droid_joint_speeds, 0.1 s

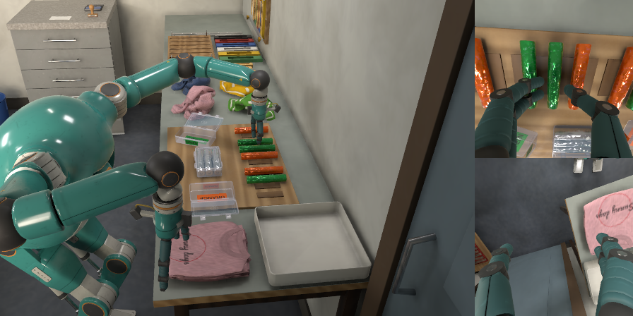R joints 152 98 -103 101 -69 99 122, 475 -380 221, 0 0 -100, 0 100 0, 126, tips 0 -75 146, 12 74 147, -12 74 147. L joints 108 83 -75 77 -81 87 -56, 590 413 75, 2 -2 -100, 26 -97 2, 30, tips 0 25 145, 12 -23 146, -12 -23 146. Torso joints 326. Base. Camera 695 -1035 933, -10 83 -55, 99 14 2

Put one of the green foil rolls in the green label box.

[0.00, 0.00, 0.00, 0.00, 0.00, 0.00, 0.00, 0.00, 0.000, 0.000, 0.000, 0.000, 0.000, 0.000, 0.000, 0.000, 0.000, -0.14, -0.01, -0.02, 0.05, -0.03, -0.16, 0.01, 0.73, 0.000, 0.000, 0.000, 0.000, 0.000, 0.000, 0.000, 0.000, 0.000, 0.000, 0.000, 0.000, 0.00]
